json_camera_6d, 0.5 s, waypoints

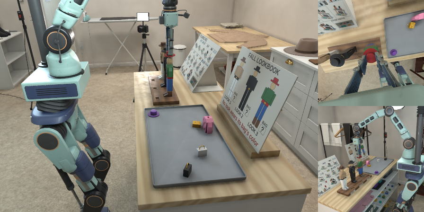R 55 -288 1247, 1 89 45, 18 44 -88, 30. Base. Camera 586, -2 -89 -45
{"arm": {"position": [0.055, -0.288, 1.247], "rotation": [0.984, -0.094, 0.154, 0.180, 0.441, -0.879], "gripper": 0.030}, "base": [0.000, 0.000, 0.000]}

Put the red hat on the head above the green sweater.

{"arm": {"position": [0.056, -0.277, 1.253], "rotation": [0.984, -0.093, 0.154, 0.179, 0.438, -0.881], "gripper": 0.024}, "base": [0.000, 0.000, 0.000]}
